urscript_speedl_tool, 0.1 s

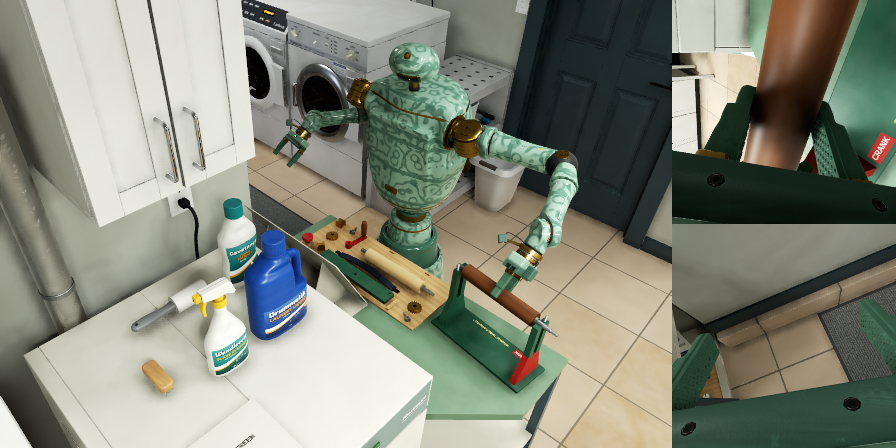R -217 1223 2038, -64 65 -42, -55 0 84, 110. L 461 1077 1076, -56 72 -41, 57 69 45, 43. Base. Camera 2098, 1 61 79, 100 -1 0

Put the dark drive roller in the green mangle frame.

speedl(in_tool([0.000, 0.000, 0.000, 0.00, 0.00, 0.00]), a=5) # right
rq_move(0) # right
speedl(in_tool([-0.001, 0.017, 0.014, 0.00, 0.00, 0.00]), a=5) # left
rq_move(178) # left
set_base([0.000, 0.000, 0.00])
